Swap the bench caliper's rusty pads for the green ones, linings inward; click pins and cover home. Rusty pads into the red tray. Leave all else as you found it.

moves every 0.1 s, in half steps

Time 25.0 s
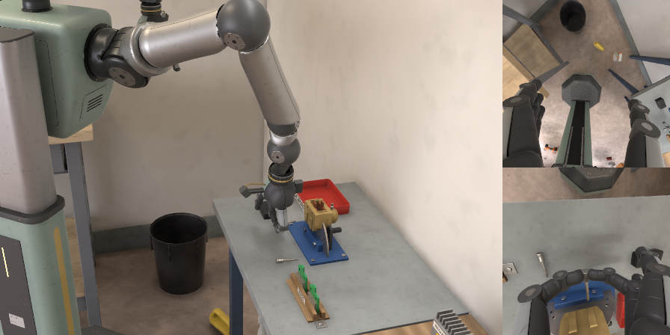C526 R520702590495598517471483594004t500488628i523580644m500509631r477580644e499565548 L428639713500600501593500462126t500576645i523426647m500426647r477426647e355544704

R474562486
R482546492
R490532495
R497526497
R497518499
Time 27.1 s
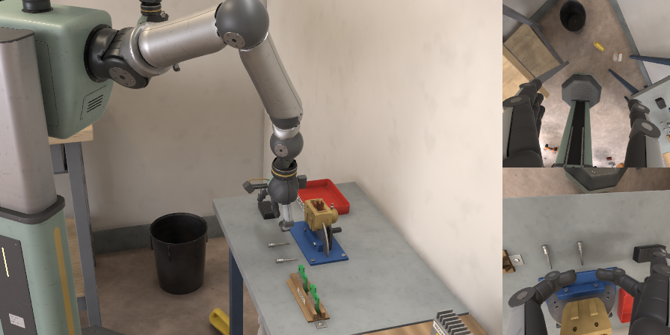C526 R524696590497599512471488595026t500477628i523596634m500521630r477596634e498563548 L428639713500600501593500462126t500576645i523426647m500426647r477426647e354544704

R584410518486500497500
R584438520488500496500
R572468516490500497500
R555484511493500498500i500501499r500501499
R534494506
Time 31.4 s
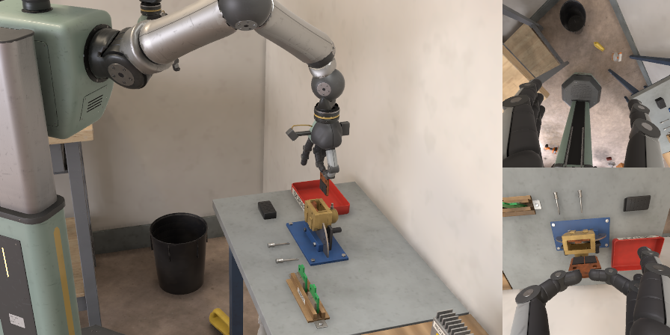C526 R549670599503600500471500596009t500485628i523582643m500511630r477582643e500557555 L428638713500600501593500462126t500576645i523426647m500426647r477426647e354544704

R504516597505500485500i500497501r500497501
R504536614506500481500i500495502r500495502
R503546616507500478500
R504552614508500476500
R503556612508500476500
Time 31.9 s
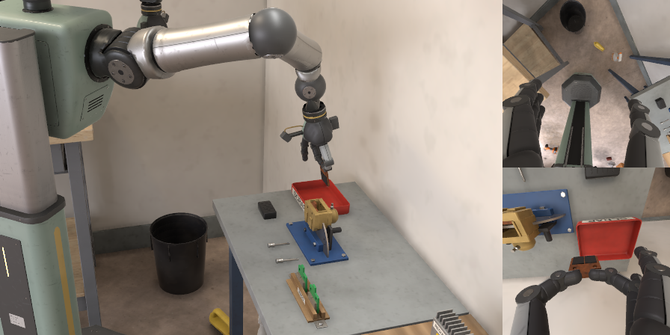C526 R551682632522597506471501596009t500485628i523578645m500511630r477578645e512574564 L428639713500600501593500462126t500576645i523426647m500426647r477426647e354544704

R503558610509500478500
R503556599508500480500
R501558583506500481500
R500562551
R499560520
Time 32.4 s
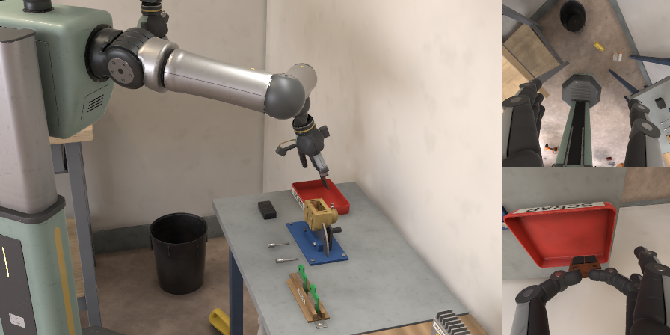C526 R553699653535593510471500596009t500485628i523578645m500511630r477578645e519611575 L428639713500600501593500462126t500576645i523426647m500426647r477426647e354544704

R496544501
R497524497
R497510499
hold
hold
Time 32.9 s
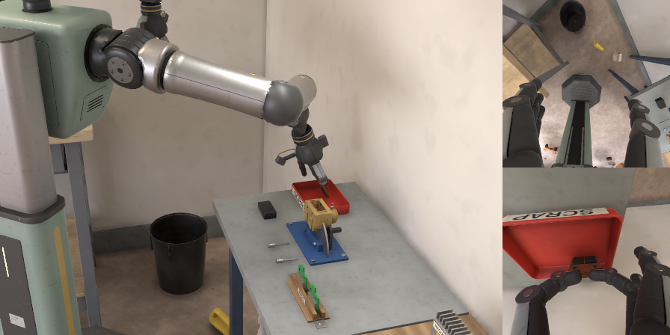C526 R552704653536593510471500596009t500485628i523578645m500511630r477578645e518615576 L428638713500600501593500462126t500576645i523426647m500426647r477426647e354544704

hold
R497496499t500506497m500489494
Rt500500499m500499500
Rt500499500m500501500
R497494499t500499500
R497480499t500499500
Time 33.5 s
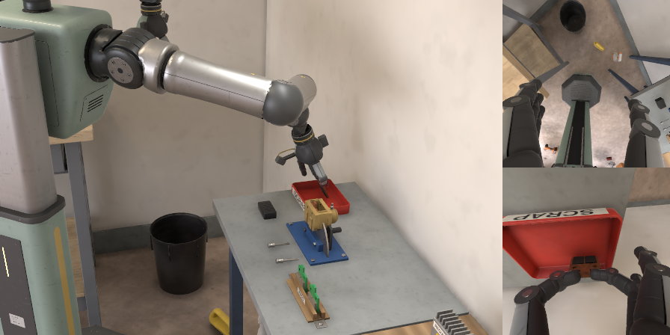C526 R552704653536593510471500596012t500483629i523578645m500513631r477578645e519615576 L428639713500600501593500462126t500576645i523426647m500426647r477426647e354544704

R497462493t500499500m500501500
R492448467499500503500t500495499i500502499m500505499r500502499
R487444437498500505500t500493500i500512494m500509500r500512494
R484452412498500507500t500495501i500517491m500507500r500517491e487346466
R480462394497500510500i500516490r500516490e471344468
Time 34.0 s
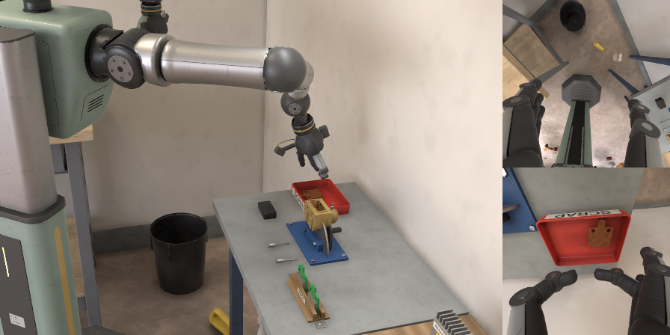C526 R551692641533594509471501596024t500478628i523589640m500519631r477589640e518590570 L428639713500600501593500462126t500576645i523426647m500426647r477426647e354544704

R479464380496500512500i500511492r500511492e456360463
R477462370497500514500i500507494r500507494
R476460368497500514500i500508493r500508493
R476460368497500514500
R477464370497500514500i500504496r500504496
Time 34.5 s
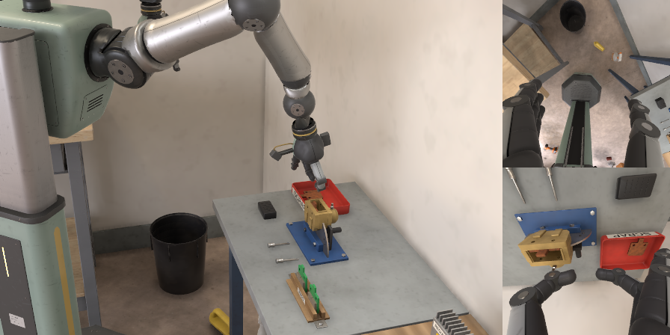C526 R545683611523597506471501596027t500477629i523600632m500521631r477600632e502557559 L428639713500600501593500462126t500576645i523426647m500426647r477426647e354544704

R476470368496500512500
R477480364496500512500i500503497r500503497
R477494364497500514500i500502498r500502498
R478512367495500515500
R477528370494500513500e498504494
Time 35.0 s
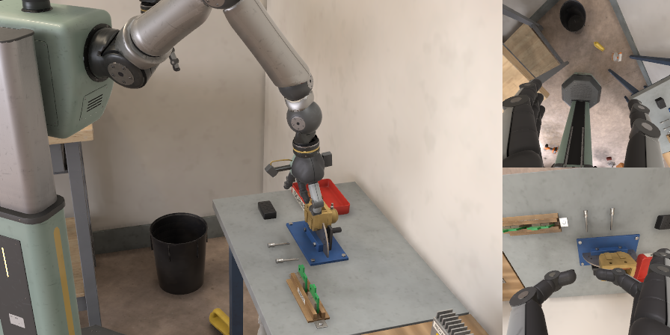C526 R538680570509600503471500596027t500477629i523599632m500521631r477599632e489547551 L428638713500600501593500462126t500576645i523426647m500426647r477426647e354544704

R481538386495500510500e512516498
R482542400497500510500e519526495
R484536429496500508500i500503498r500503498
R489526453498500505500
R492516473i500504497r500504497
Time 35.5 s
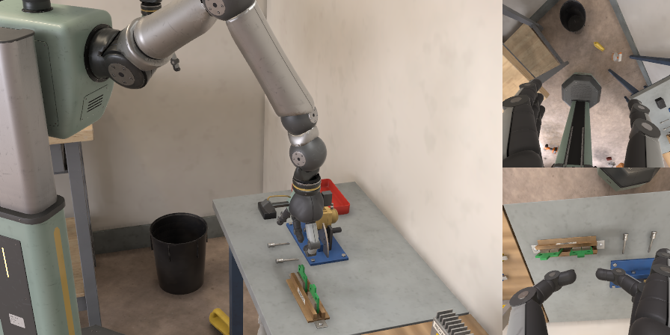C526 R534690547501600501471500596027t500477629i523600631m500521631r477600631e492552550 L428638713500600501593500462126t500576645i523426647m500426647r477426647e354544704

R496508482498500501500
R496504489
R498502494
hold
Rr500502498
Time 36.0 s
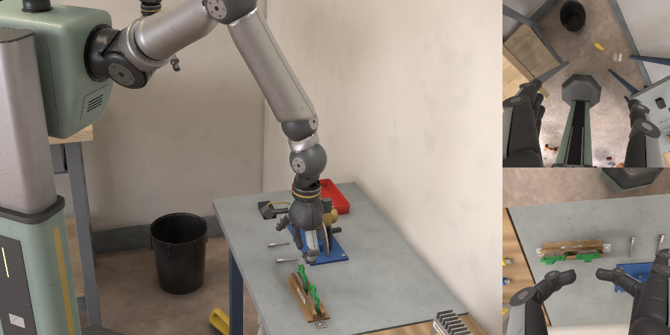C526 R534691545500600500471500596027t500477629i523601631m500521631r477601631e493553549 L428639713500600501593500462126t500576645i523426647m500426647r477426647e354544704

R497498499i500502498
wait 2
R496508501501502497500
R497522503502502495500
R497534503502500495500
R499538503
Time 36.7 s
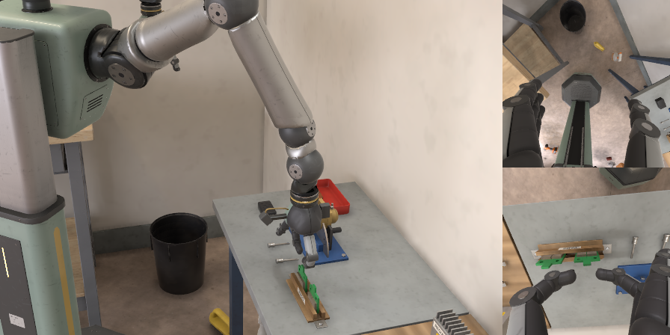C526 R534696545503600501472500596027t500477629i523601631m500521631r477601631e494556548 L428638713500600501593500462126t500576645i523426647m500426647r477426647e354544704

R499534503
R499528503
R497518499
hold
R497498499
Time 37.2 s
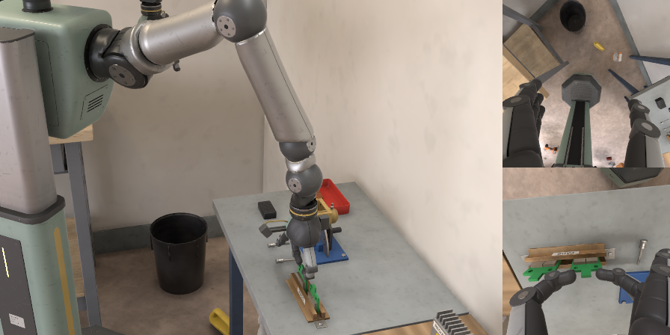C526 R534703546503600501472500596027t500477629i523601631m500521631r477601631e497562548 L428639713500600501593500462126t500576645i523426647m500426647r477426647e354544704

hold
Rt500501500i500502498m500499500r500502498
Rt500505500m500496500
Rm500495500
Rt500505500m500495500r500502498
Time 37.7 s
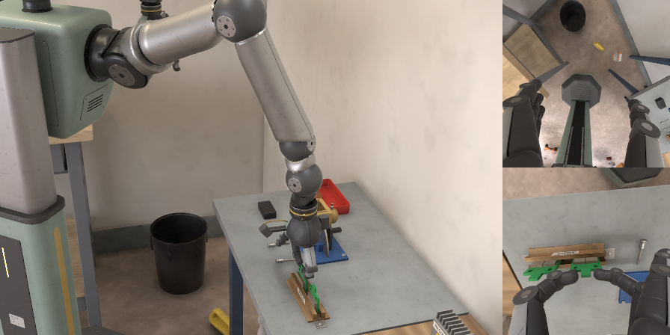C526 R534703546503600501472500596021t500480629i523600631m500518631r477601631e497562548 L428639713500600501593500462126t500576645i523426647m500426647r477426647e354544704

Rm500495500
Rt500503500m500495500
Rt500503500m500495500
Rt500504500m500495500
Rt500500499i500502498m500498499
Rt500505496i500500499m500491494r500500499
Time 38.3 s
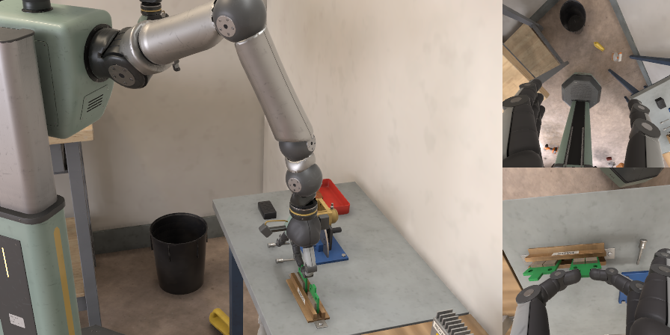C526 R534702546503600501472500596011t500483630i523600632m500512631r477600632e497561548 L428639713500600501593500462126t500576645i523426647m500426647r477426647e354544704

Rt500509493i500497502m500484489r500497502
Rt500512492i500495504m500482487r500495504
Ri500495504m500483489r500495504
R497488499t500512494i500496503m500481489r500496503
R497474499
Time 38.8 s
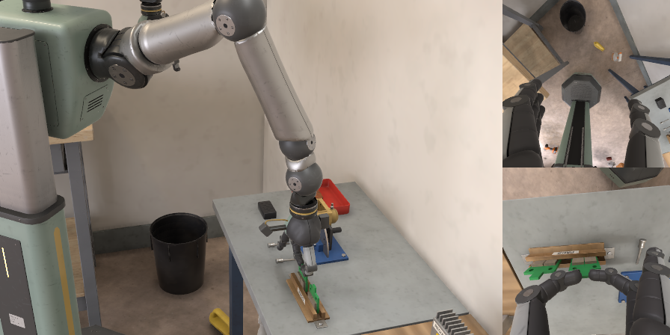C526 R534702546503600501472500596009t500485628i523592638m500511630r477592638e497561548 L428639713500600501593500462126t500576645i523426647m500426647r477426647e354544704

R496452501i500498501m500481488r500498501
R498434507
R506428532
R516430565i500496502r500496502
R522432588499500503500i500495503r500495503
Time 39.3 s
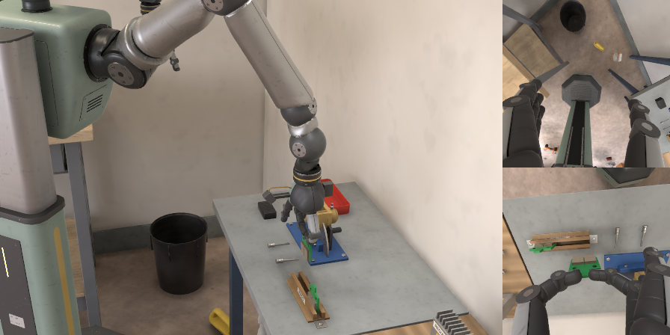C526 R536686553504600501472500596008t500485629i523588640m500511630r477588640e491550551 L428638713500600501593500462126t500576645i523426647m500426647r477426647e354544704

R529428600i500494503r500495503
R529432607499500503500i500495503r500495502
R529442611500500504500
R528462605i500497501r500497501
R525486591i500499500r500496502
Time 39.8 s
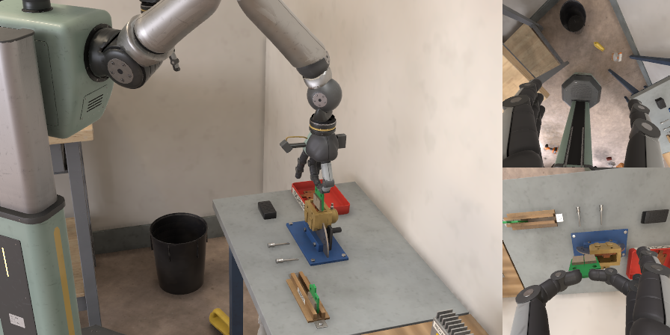C526 R545670585501600500472501596008t500485629i523581644m500511630r477581644e493544560 L428639713500600501593500462126t500576645i523426647m500426647r477426647e354544704

R518502570501498502500i500499500
R512508544i500497501
R505508526
R500506513
R498502507
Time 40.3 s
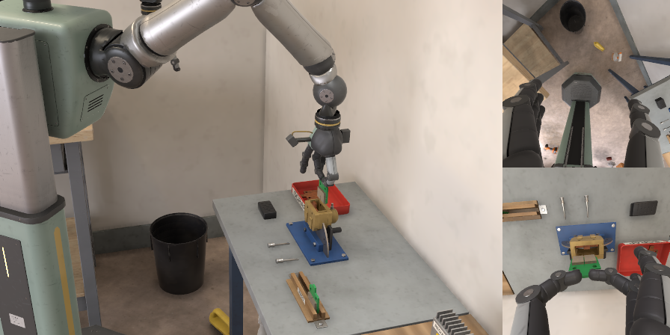C526 R548672594500600500471500596008t500485629i523578645m500511630r477578645e499548564 L428638713500600501593500462126t500576645i523426647m500426647r477426647e354544704

R500500504
hold
hold
hold
R496506500503502503500
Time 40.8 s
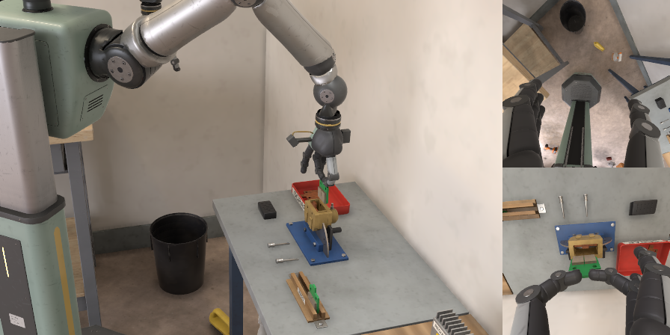C526 R548673595500600500471500596008t500485629i523578645m500511630r477578645e499549565 L428639713500600501593500462126t500576645i523426647m500426647r477426647e354544704

R494516502507502506500
R496524501506502504500
R498528501
R498530501503500501500
R500530500
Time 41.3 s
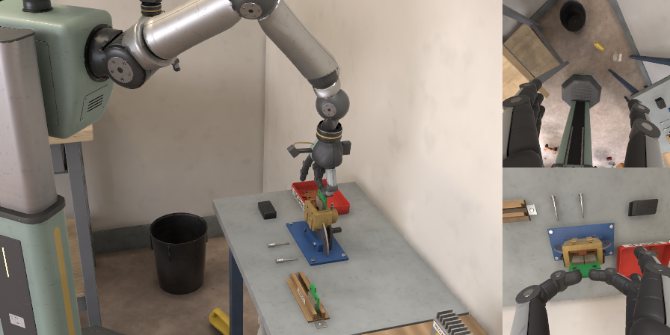C526 R548681596496600504472495596008t500485629i523578645m500511631r477578645e503554564 L428639713500600501593500462126t500576645i523426647m500426647r477426647e354544704

R500530500
R497530499
R497528499
R497524499
R497514499
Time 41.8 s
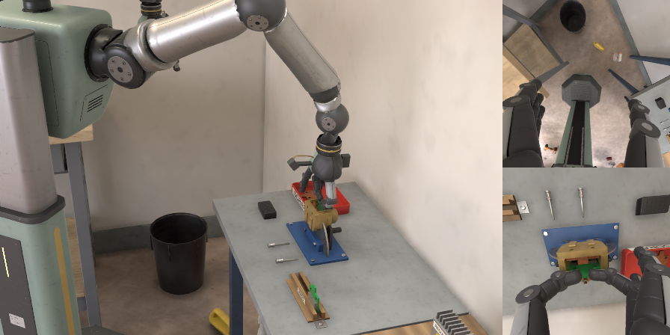C526 R548688596496600504472495596008t500485629i523578645m500511630r477578645e506560564 L428639713500600501593500462126t500576645i523426647m500426647r477426647e354544704

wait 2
Rt500509495m500485490
R497500499t500503498m500494497
Rt500499500m500500501
Rm500501500
Rt500499500
Rt500499500m500501499
R490496497497500497500t500497500m500502500
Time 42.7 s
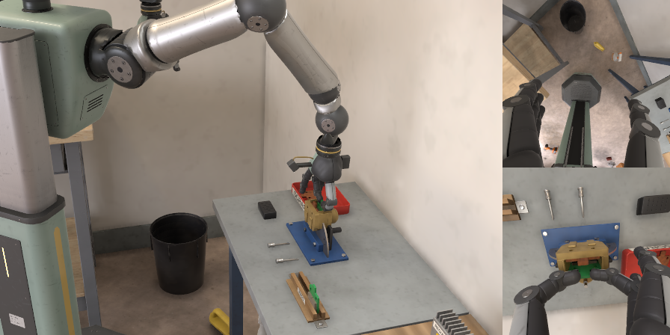C526 R548689596497600504472495596012t500483629i523578645m500513631r477578645e507561564 L428639713500600501593500462126t500576645i523426647m500426647r477426647e354544704

R483492494493500494500t500493500i500508496m500508499r500508496
R480492492493498494500t500492500i500516491m500509500r500514492
R481496494t500495500i500517490m500506500r500514492
R485500495t500499500i500515490r500513491
R490502495i500510493r500511492
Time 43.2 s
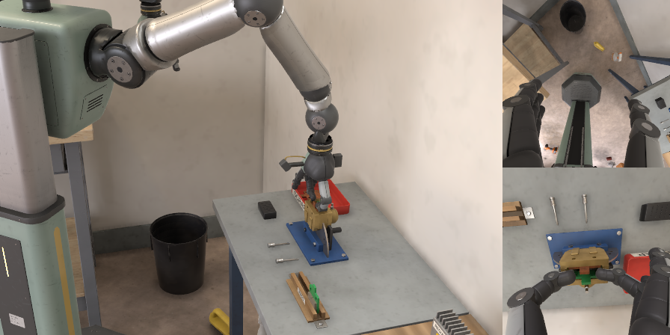C526 R545689594500600500471500596027t500476628i523593636m500521631r477591638e505558564 L428639713500600501593500462126t500576645i523426647m500426647r477426647e354544704

Ri500507495r500509493
R496500500r500506495
R496498500
Ri500502498
Rr500501499
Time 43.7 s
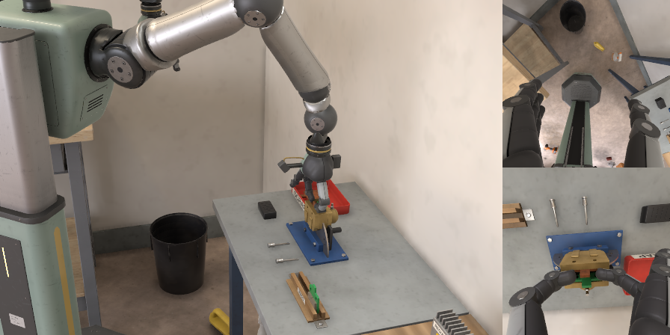C526 R544689594500600500471500596027t500477629i523601631m500521631r477602630e505558564 L428639713500600501593500462126t500576645i523426647m500426647r477426647e354544704

hold
R497498499t500502500i500502498m500498500
Rt500505500m500495500
hold
Rt500504500m500495500
Rt500503500m500495500
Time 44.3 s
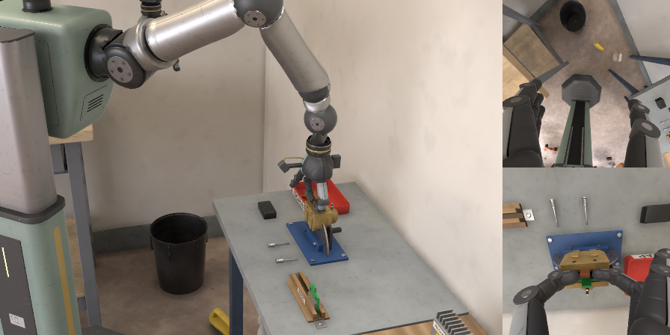C526 R544689594500600500471500596017t500481629i523600631m500515631r477602629e505558564 L428639713500600501593500462126t500576645i523426647m500426647r477426647e354544704

Rt500503500m500495500
Rt500503500m500495500
Rt500504500m500495500
Rt500501499i500502498m500496498r500500501
Rt500506496i500499500m500489493r500497503
Rt500510493i500496503m500483488r500494505
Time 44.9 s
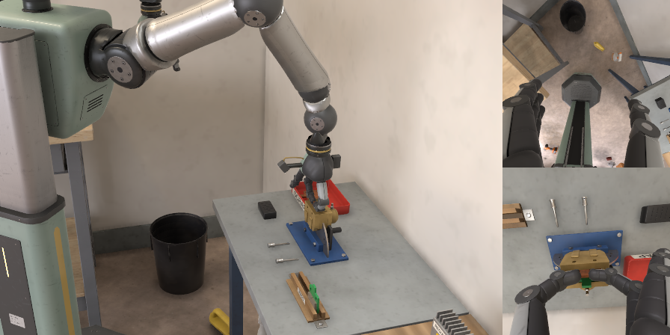C526 R544689594500600500471500596009t500484629i523598634m500511630r477601630e505558564 L428639713500600501593500462126t500576645i523426647m500426647r477426647e354544704

Rt500511493i500494504m500482488r500494505
R497494499t500512493i500495503m500481488r500494505
R497482499i500498502r500494505
R497466499r500493505
R497444499i500501499r500493505e479462506
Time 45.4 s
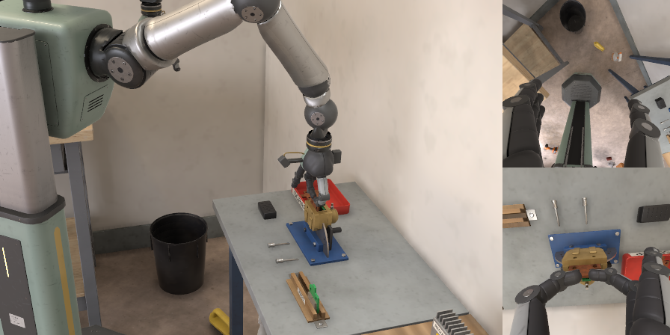C526 R544685594500600500471500596009t500485628i523590640m500511630r477591638e504556563 L428639713500600501593500462126t500576645i523426647m500426647r477426647e354544704

R497426499r500494504
R500424504499500498500i500498501r500495503
R504436516500500496500i500496502
R512462543501500491500i500495503
R524488574505500485500i500495503r500497501
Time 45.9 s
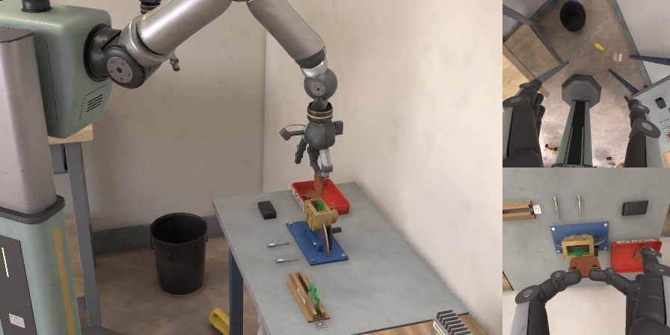C526 R546669601505600501471501596009t500485628i523585642m500511630r477585642e497546564 L428638713500600501593500462126t500576645i523426647m500426647r477426647e354544704

R530516598508500480500
R535536611508500476500r500497502e552550536
R532560608507500472500r500496502
R527576595508500471500
R523584583509500473500r500499500
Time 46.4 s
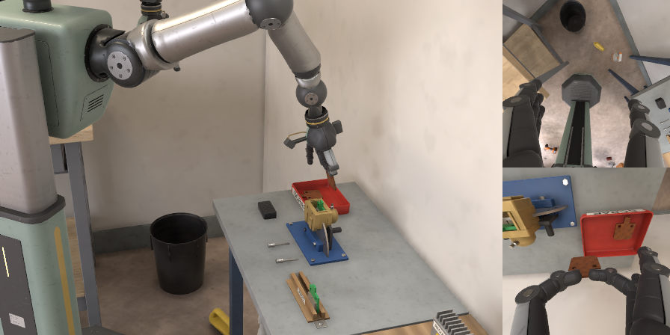C526 R555682627526596507471501596009t500485628i523582644m500511630r477580645e510561573 L428639713500600501593500462126t500576645i523426647m500426647r477426647e354544704

R520586570508500476500r500499500
R511582541505500485500r500498501
R501570515
R496548501501500497500
R497528497
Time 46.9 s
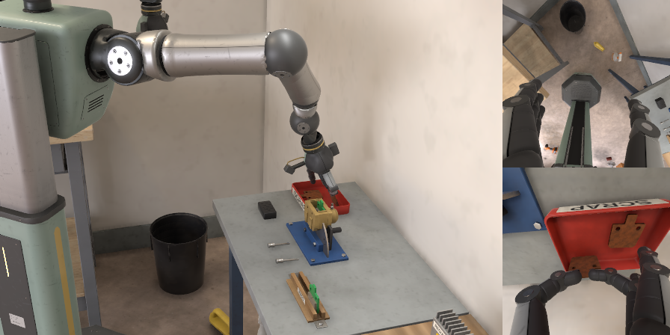C526 R558702637536593510471501596009t500485628i523582644m500511630r477578645e519587574 L428639713500600501593500462126t500576645i523426647m500426647r477426647e354544704

R497510497
R497500499
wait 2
Rt500509496m500485491
R497496499t500503499m500494498
Rt500499500m500500501
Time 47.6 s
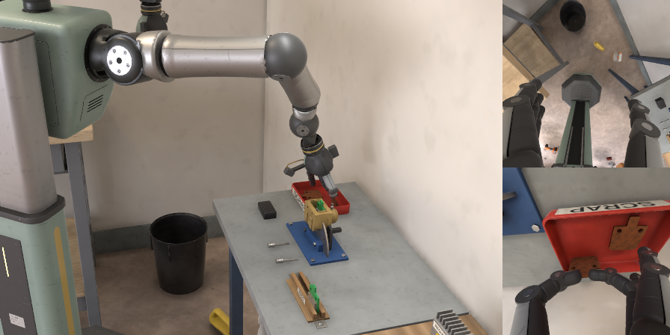C526 R558704637536593510471501596009t500484628i523582644m500511630r477578646e519589573 L428639713500600501593500462126t500576645i523426647m500426647r477426647e354544704

R497494499m500501500
R497480497t500499499e499476509
R496464495t500499499m500501499e497462510
R495458493500496500500t500497499m500502499e493454505
R494458485501490502500t500494500i500507495m500508499r500509495e488444502
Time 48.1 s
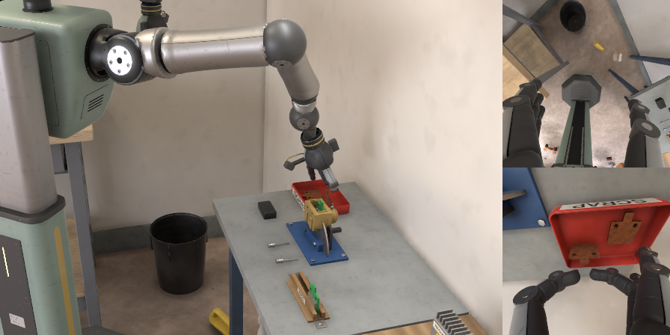C526 R558698637536593511470501595013t500482628i523582644m500513631r477578646e518581575 L428638713500600501593500462126t500576645i523426647m500426647r477426647e354544704

R494456466497472503500t500494501i500511493m500508500r500514492
R491452448495452504500t500497501i500516489r500519488
R487450432496438506500i500513491r500515490
R487448419496430506500i500509493r500511492
R486454411496428506500r500506495
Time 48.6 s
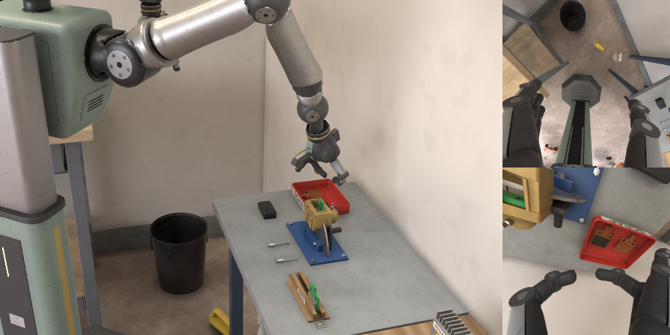C526 R556686622525595521431502572026t500477629i523600632m500520631r477599632e508556572 L428638713500600501593500462126t500576645i523426647m500426647r477426647e354544704

R485464409494432507500i500502498r500503497
R488478423495446504500r500502498
R492488445497460503500i500501499
R491496452496460500500i500503497
R489498448494454496500
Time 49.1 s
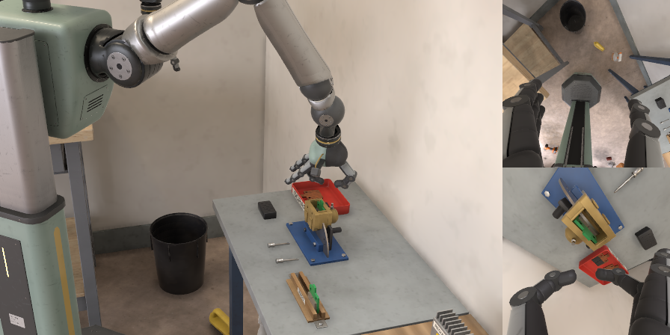C526 R553681604510596525405501531026t500477629i523600631m500520631r477602629e502548571 L428639713500600501593500462126t500576645i523426647m500426647r477426647e354544704

R487498437493442494500
R485500425493432492500
R486506416492428490500e508502522
R484510412492426490500
R483512410491428493500
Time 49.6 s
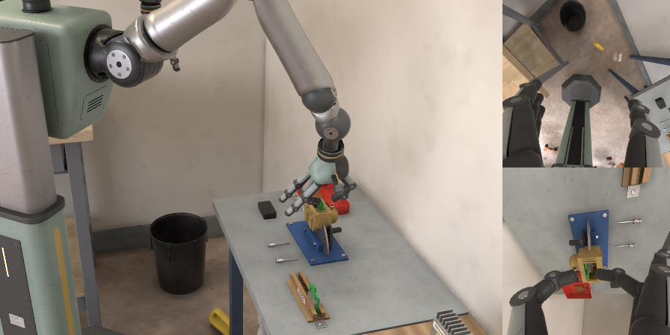C526 R549682583501598522405508469026t500477629i523600631m500520631r477602629e503548575 L428639713500600501593500462126t500576645i523426647m500426647r477426647e354544704

R482514406491428493500
R483514408493428492500
R480516407493426492500
R480516407492428490500
R480514407490428491500
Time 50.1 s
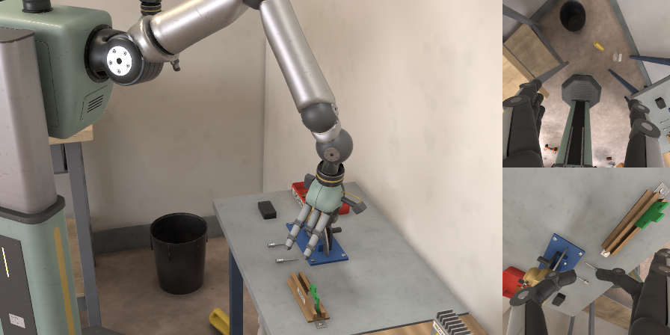C526 R545687558496599513447509416026t500477629i523600631m500520631r477602629e508554578 L428638713500600501593500462126t500576645i523426647m500426647r477426647e354544704

R480514407491426493500
R482514406491426493500
R482514411493432492500
R483512421493440492500
R487510443495454493500
